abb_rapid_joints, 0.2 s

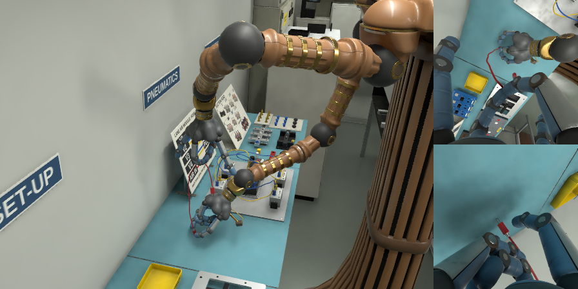R joints -4 12 -43 71 -2 -35 17, 650 196 39, 57 43 -70, 59 38 72, 0, tips 0 32 135, 30 0 179, 0 -24 86, -30 0 179. L joints 42 103 -120 112 -88 58 -40, 617 207 358, 0 0 -100, -28 -96 0, 0, tips 0 7 164, 116 0 177, 1 -7 164, -123 0 175. Torso joints 655. Base. Camera 252 1447 1071, 22 -87 -44, -97 -26 2
T_ROB_R: MoveAbsJ [-3.6,11.6,-43.2,71.4,-1.8,-34.6,16.7], vmax, fine, tool0;
T_ROB_R: g_MoveTo 0.0;
T_ROB_R: Set_thumb [0.0,32.0,134.8];
T_ROB_R: Set_index [29.8,0.1,178.9];
T_ROB_R: Set_middle [0.0,-24.4,86.0];
T_ROB_R: Set_ring [-29.8,0.1,178.9];
T_ROB_L: MoveAbsJ [41.7,103.1,-120.0,112.0,-88.4,57.6,-40.0], vmax, fine, tool0;
T_ROB_L: g_MoveTo 0.0;
T_ROB_L: Set_thumb [0.0,6.7,164.3];
T_ROB_L: Set_index [115.7,0.0,177.2];
T_ROB_L: Set_middle [0.5,-7.5,164.1];
T_ROB_L: Set_ring [-123.0,0.4,174.7];
Set_torso [655.0];
Set_base [0.0,0.0,0.0];

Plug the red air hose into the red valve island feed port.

T_ROB_R: Set_thumb [0.0,41.2,109.1];
T_ROB_R: Set_index [29.4,0.1,178.9];
T_ROB_R: Set_middle [0.0,-23.0,101.3];
T_ROB_R: Set_ring [-30.1,0.1,178.8];
T_ROB_L: g_MoveTo 0.2;
T_ROB_L: Set_thumb [0.0,-15.7,142.1];
T_ROB_L: Set_index [115.3,0.0,177.4];
T_ROB_L: Set_middle [-0.3,24.4,131.0];
T_ROB_L: Set_ring [-129.2,0.4,170.5];
Set_base [-0.1,0.0,0.0];
